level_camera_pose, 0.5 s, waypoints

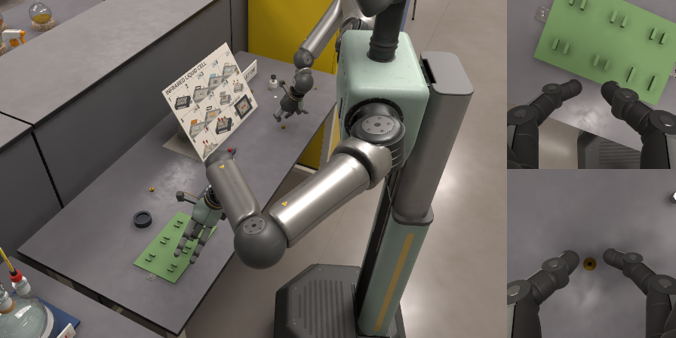R 124 1096 1510, -24 91 34, 82 0 57, 22, tips 0 -21 145, 23 101 131, 0 19 146, -23 101 131. L -167 1013 851, -45 89 8, 17 0 99, 17, tips 0 18 145, 23 -102 129, 0 -17 146, -23 -102 129. Base. Camera 1146, 0 67 74, 100 0 0
R531774628476591534582500557022t500500500i500500500m500500500r500500500 L458753463455589508517500599017t500500500i500500500m500500500r500500500 B500500500

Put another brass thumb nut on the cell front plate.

R532782625476591535582500557022i500502499r500502499 L458753463455589508517500599018i500501501
